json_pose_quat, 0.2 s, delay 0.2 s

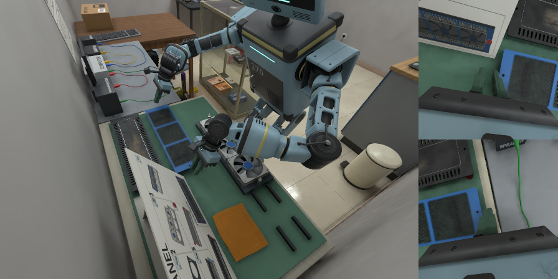R 611 -197 911, 45 -1 -89, 0 -100 1, 0. L 616 257 899, 45 1 -89, 0 -100 -2, 18. Base. Camera 788 614 1515, -36 -56 -75, -87 48 5
{"right": {"position": [0.611, -0.197, 0.911], "rotation": [0.003, 0.973, 0.000, 0.230], "gripper": 0.000}, "left": {"position": [0.616, 0.257, 0.899], "rotation": [0.007, -0.973, 0.004, -0.231], "gripper": 0.018}, "base": [0.000, 0.000, 0.000]}

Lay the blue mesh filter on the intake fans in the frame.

{"right": {"position": [0.618, -0.186, 0.890], "rotation": [0.003, 0.973, 0.000, 0.231]}, "left": {"position": [0.619, 0.240, 0.890], "rotation": [0.008, -0.972, 0.004, -0.235], "gripper": 0.000}}
